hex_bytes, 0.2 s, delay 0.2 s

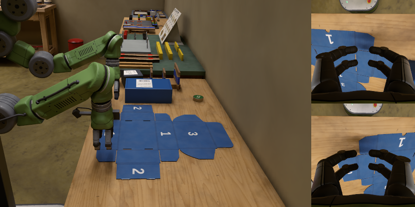R -150 519 802, -1 98 21, -6 -21 98, 24, tips 18 -20 130, 18 20 131, -18 20 131, -18 -20 130. L -172 519 1154, 1 98 -21, -6 21 98, 24, tips 18 20 131, 18 -20 131, -18 -20 131, -18 20 131. Base. Camera 603, 2 42 91, 100 -4 0

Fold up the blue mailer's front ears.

800800800800800800CE8800800800800800800800800800800800800800800800800800800CFA800800800800800800800800800800800800800800800
